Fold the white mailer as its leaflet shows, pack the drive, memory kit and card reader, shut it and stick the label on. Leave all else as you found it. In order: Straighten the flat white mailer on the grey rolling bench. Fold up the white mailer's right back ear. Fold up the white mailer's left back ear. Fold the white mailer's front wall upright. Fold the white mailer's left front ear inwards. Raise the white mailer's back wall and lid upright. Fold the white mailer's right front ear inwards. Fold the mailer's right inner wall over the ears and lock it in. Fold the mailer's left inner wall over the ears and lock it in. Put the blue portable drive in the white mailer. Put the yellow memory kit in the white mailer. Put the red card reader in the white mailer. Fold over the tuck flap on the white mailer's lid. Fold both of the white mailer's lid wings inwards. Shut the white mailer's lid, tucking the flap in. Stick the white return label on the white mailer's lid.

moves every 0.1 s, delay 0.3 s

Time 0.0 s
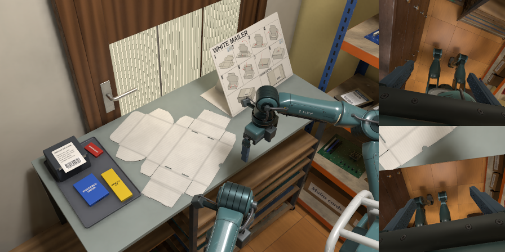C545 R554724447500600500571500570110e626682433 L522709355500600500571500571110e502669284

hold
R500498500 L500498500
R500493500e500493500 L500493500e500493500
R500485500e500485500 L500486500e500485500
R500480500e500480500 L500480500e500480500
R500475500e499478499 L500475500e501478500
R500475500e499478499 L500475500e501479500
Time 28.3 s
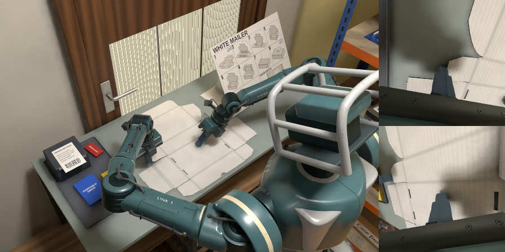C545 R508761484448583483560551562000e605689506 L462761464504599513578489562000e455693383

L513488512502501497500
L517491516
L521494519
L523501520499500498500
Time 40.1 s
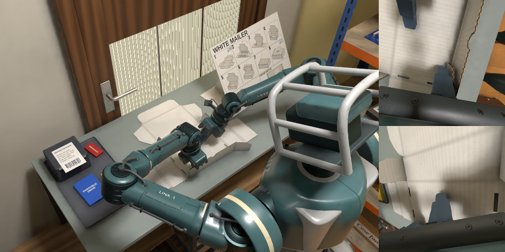C545 R508761484447583483560551562000e605689506 L504758456511597520560509421000e456685386

hold
L489494508498500499540
R502523500 L479486515496500498540
R502509500 L472480519494501498540
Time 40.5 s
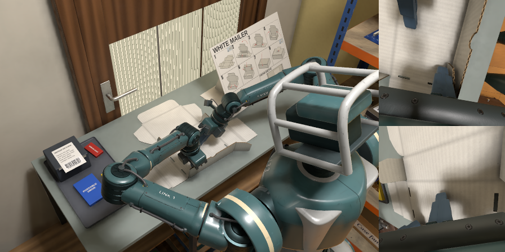C545 R508761484447583483560551562000e605689506 L504759456511597520560509421000e456685386

R501495499 L468477519492501497540e505490508
R498492495 L467473517491500496540
R494495489501501499500 L469475515490500497540
R489499484 L467485521490500497540
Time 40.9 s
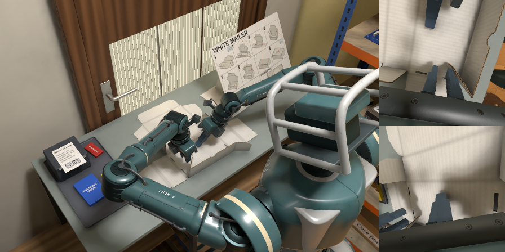C545 R508761484450585482561549562000e605688506 L492751463515598511560500420027e457683388

R487501481500502500500 L468498526490501498540
R488501484 L475514524491501499540
R492502488500501500500 L483526517494500499537
R496508493500501500500 L491531508
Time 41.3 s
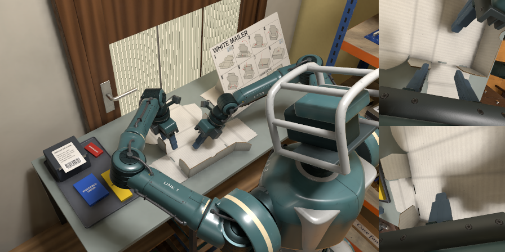C545 R504759478450585484563548561000e599686504 L478743472520598496559484421063e463683399

R499515497 L498529500e501511502
R500520500 L504517493500500501500
R501526500 L507504490
R501528500 L505497492
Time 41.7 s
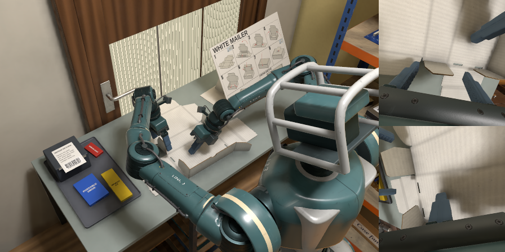C545 R501761474449585485563549560000e595687504 L474755476521597490558479421099e468690407

L503494494
L505492492
L508491488
L511492485
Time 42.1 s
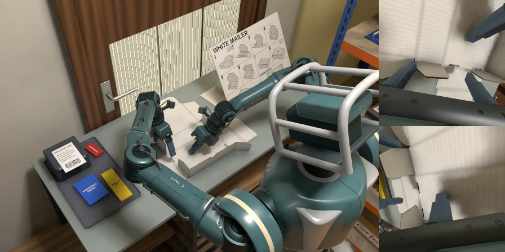C545 R501761474447583484562551560000e596688504 L477753473520598491559481421101e465688403

L513494483
L514497481
L514502479e493495487
L513508480497500498500
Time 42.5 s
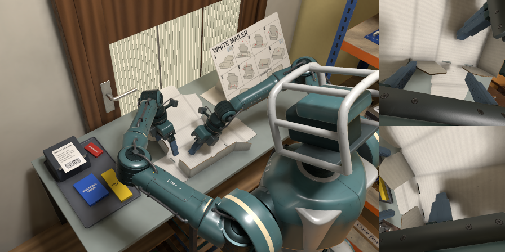C545 R501761474447583484562551560000e596688504 L480747468519598493559483421101e462684398

L513513480497500499500
L511519481499500500500
L509522484501500502500
L504521490
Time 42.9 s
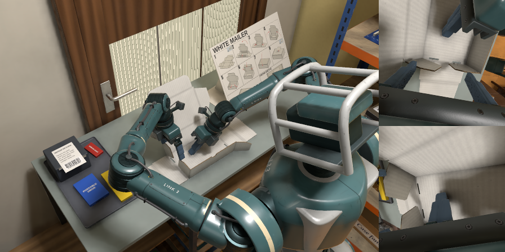C545 R501761474447583485562551560000e596688504 L486745461517598496559486421100e459681391

L500517496496500498500
hold
hold
L498517498495499500468
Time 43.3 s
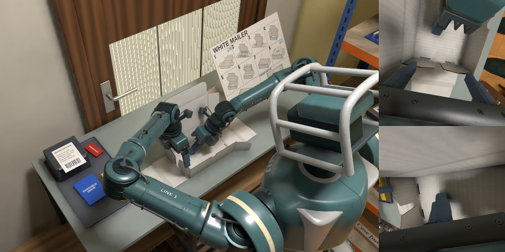C545 R501761474446583485562551560000e596688504 L489747457513599501560493420099e457681386

L498518498495497502500
L496517501495498502500
R501526500 L495515502494499502500
R501516500 L497515501493500502500
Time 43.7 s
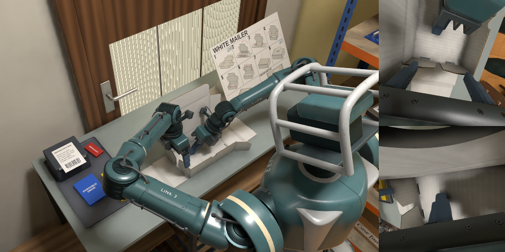C545 R501761474446583485562551560000e596688504 L490748457509600502561496421085e457680387

R501505500 L499515500492500502500
R500496500 L499515500
R503489501 L500515500
R519489508501500496500e514486502 L500515500
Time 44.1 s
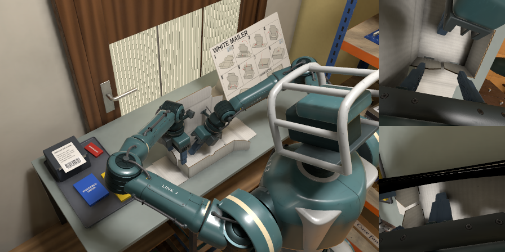C545 R501761474448584485563549560000e596688504 L488748459503600499562498421067e459679391

R536494516502500493500e527484504
R546498520502500492500
R548499520502500491500
R549500521502500491500
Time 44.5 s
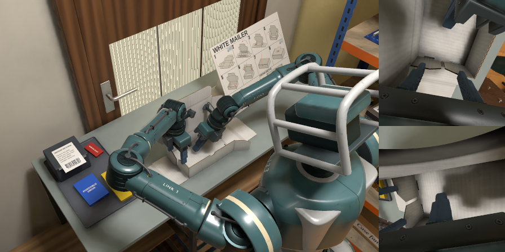C545 R510757477454588486566544561000e602682505 L488748459502600498562497422067e460679392

R548500523502500491500
R548501527502501491500e538495497
R546502527502501492500e537496495
R547502519502501492500e538499493 Le501504505
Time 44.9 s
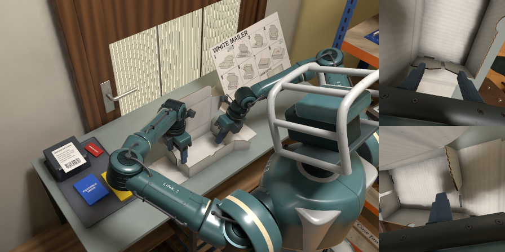C545 R532755486465593490571534562000e620680506 L488748459502600498562497422067e460679392

R547502508501500493500e538500491
R544503490500500494500e535502490
R535504474499500495500
R511505467499500496500
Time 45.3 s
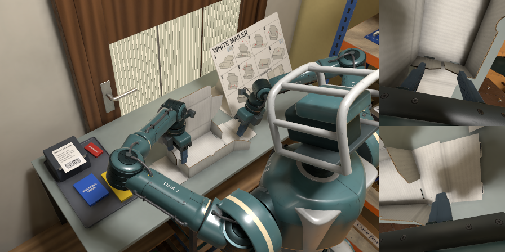C545 R553755493475597493575524562000e637679503 L488748459502600498563497422066e460678392

R486505469499500497500
R471505488
R468503512
R469503522
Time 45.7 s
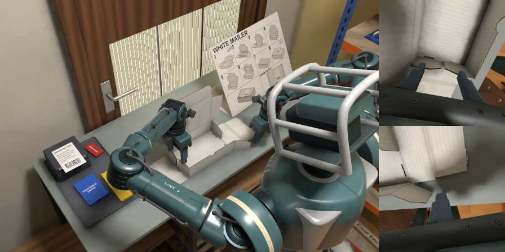C545 R559757480480598492576520562000e638679502 L488748459502600498563497422067e460678392

R475503522e483499503
R474502518499500502500e483499503
R472502513e478500503
R472503507
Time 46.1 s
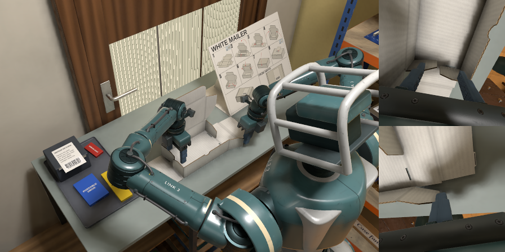C545 R550757487482598492577519561000e629678504 L488748460501600498563498422068e460678392

R471503500
R473502495
R477501491
R480501487
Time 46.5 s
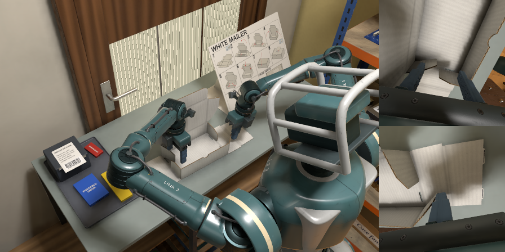C545 R539757490481598492576520561000e618678505 L488749460501600499562498422068e460678392

R484501484
R489501482
R494501481
R498501483
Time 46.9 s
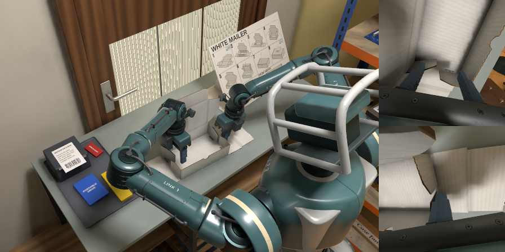C545 R530757485481598492576520561000e609678505 L488749460501600499562498422068e460678392

R500501487e497495499
R501501493
hold
hold
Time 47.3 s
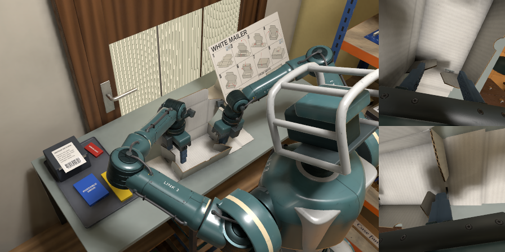C545 R529757477481598492576520561000e606677504 L488748460501600499562498422068e460678392

hold
hold
R500501500
R500501499
hold
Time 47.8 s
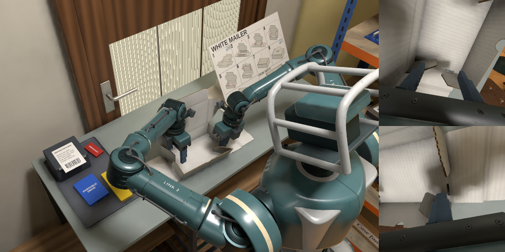C545 R530757477481598491576521561000e606676504 L488749460501600499562498422068e460678392

hold
hold
R499506500500505500500 L502513496495500494500
R499511501500508500500 L502512496494500491500
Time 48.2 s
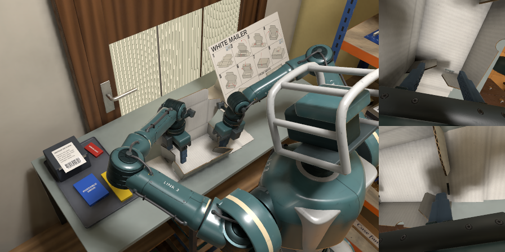C545 R530757476481598491576521561000e606676504 L488749460501600499562498422068e460678392

R500514501500506500500 L502511496493500489500
R499515501 L502511496493500489500
R499514500 L502512496493500489500
R499515501 L502512496493500490500
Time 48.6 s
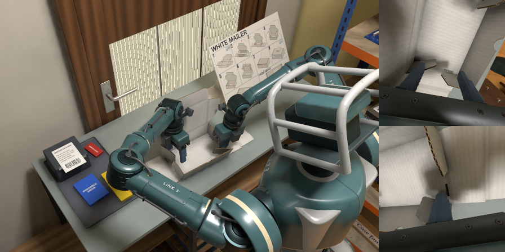C545 R530761476480598493581521555000e605677504 L488748460508600496562492422068e460680392

R500515501
hold
hold
R504515503 L503514496
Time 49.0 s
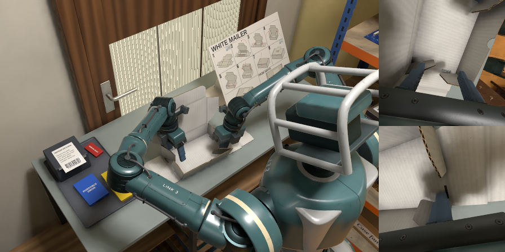C545 R530762476479598493581521555000e605678504 L488747460516598494561485422068e459682392

R508515506500499499500 L504514495
R513515510500498498500 L506514494494501497500
R517515513500498497500 L508514493494502497500
R519515514501497497500 L509514493494502497500
R520515513502497496500 L508514494495502497500
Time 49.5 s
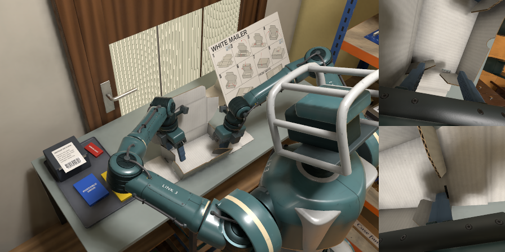C545 R530762477478597492580523556000e607679505 L488747459516598494561485422068e459681392

R519515512502497496500 L507514494495502498500
R517515510e505501500 L505514495
R512515507501499495500 L503514496
R507515503
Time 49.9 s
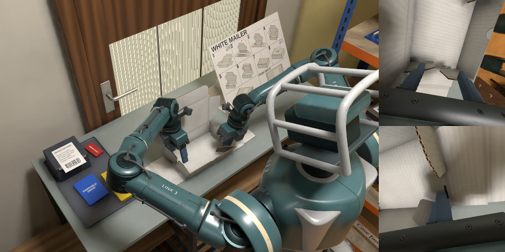C545 R534762480477597491577524559000e613680506 L491747458516598492558484420067e459681392

R506515502
hold
R506515503
hold
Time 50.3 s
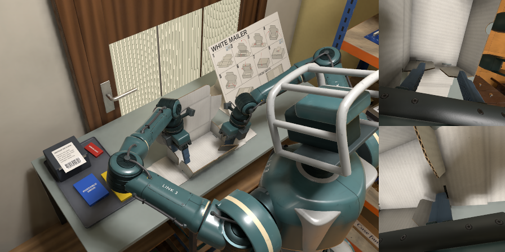C545 R535762480477597491577524560000e613679505 L492747457516598492557484420067e459681392

hold
L500515497498502499500
L500516496500503501500
L500516496501503502500
L500517497501503502500
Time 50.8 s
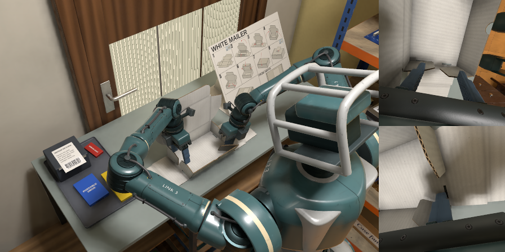C545 R535762480478597491577523560000e612679505 L492747457515599492557485419067e459681391

L501517497
Le499503499
L502517497500501500500
hold
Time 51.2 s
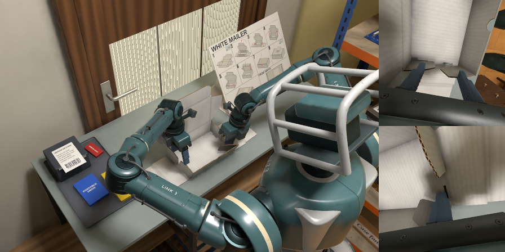C545 R535762480478597491577523560000e612679505 L491747457512599495554489417067e459681391

hold
L500519499502501502486
L499520501504501504500
L498521501504501505500
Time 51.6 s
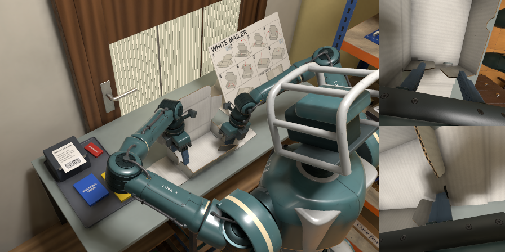C545 R535762480478597491577523560000e612679505 L491747457512599495554489417067e459680391

L500519500503500504500
L501518499502500502500
hold
hold
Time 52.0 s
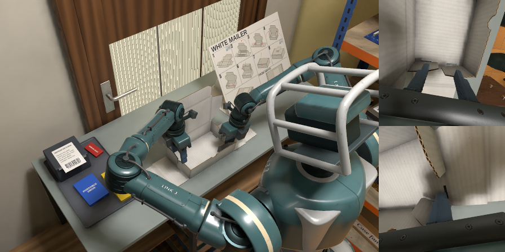C545 R535762480478597491577523560000e612679505 L490748458507600500554496416051e459680390

hold
R502508501 L501518497498500499500
R499501499500499497500
R496494497 L501518497498500499500
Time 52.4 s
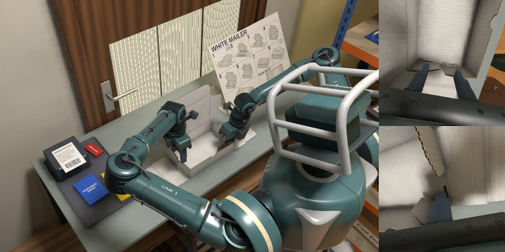C545 R535762480478597491577523560000e612679505 L490748459505600502554499416051e459679390

R493488494
R491490491
R490496489
R490500489
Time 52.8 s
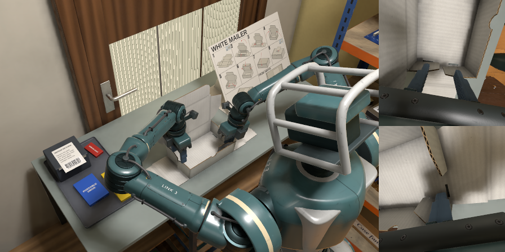C545 R534759479481598491577521561000e610677505 L490748459506600501554498416051e459680390

R491501491
R495501495
hold
hold
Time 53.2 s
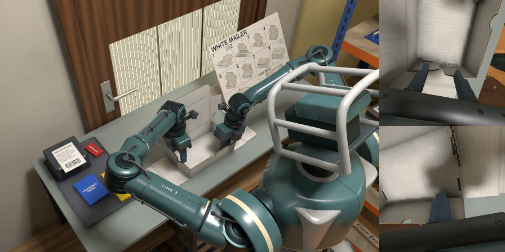C545 R530758474481598491577521561000e605676504 L490748459506600501554498416051e459680390

R492489509502500500500
R488477519505500500500e498485496
R495469530506500500500e507481496
R507469536506500498500
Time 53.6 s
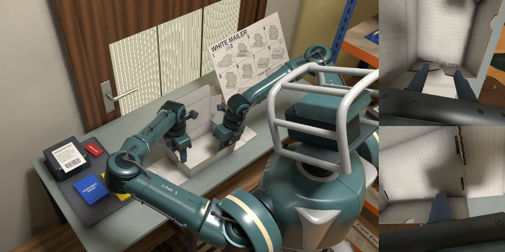C545 R528756475480598493577520561000e604675504 L490748459506600501554498416051e459680390

R523483539506501497500
R536500540506501496500
R540514538505501496500
R539523535503501496500e532510501
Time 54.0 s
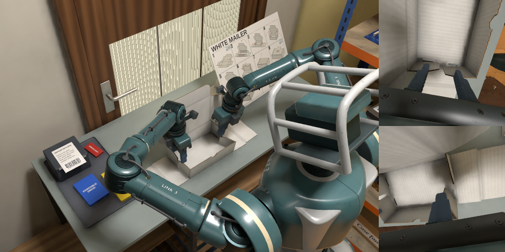C545 R532744490482598502577513562000e611669503 L490748459506600501554498416051e459679390

R538527533503501496500e528511500
R535526532503500496500
R528522526502500496500e521515500
R520517519502501497500e517515500
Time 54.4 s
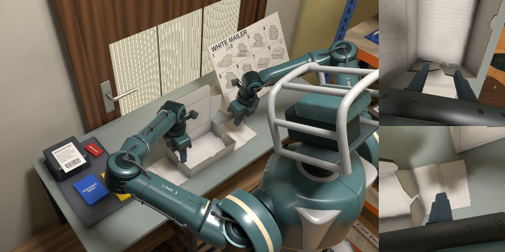C545 R550752505488599508579504561000e626673504 L490748459506600501554498416051e459680390

R510514510e508512501
R502512503
R498510500
R498508500
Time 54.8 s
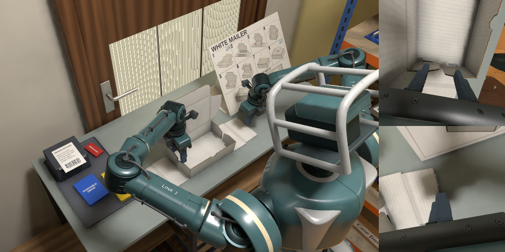C545 R559760513492599511579500561000e633679504 L490748459506600501554498416051e459679390

R498505501
hold
hold
R499498501
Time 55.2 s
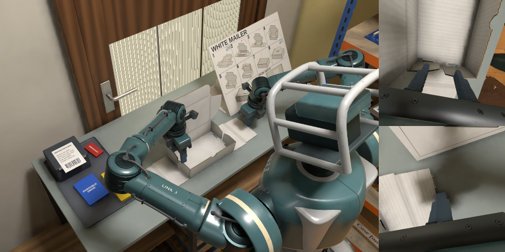C545 R559762513492599511579499561000e633680504 L490748459506600501554498416051e459679390

R499493501
R500494505
R502500508
R502507506
R500510502
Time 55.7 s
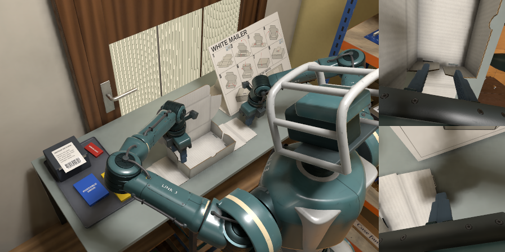C545 R559760514492599511579500561000e633680504 L490748459506600501554498416051e459679390

R499507501
hold
hold
R496503498500500499500
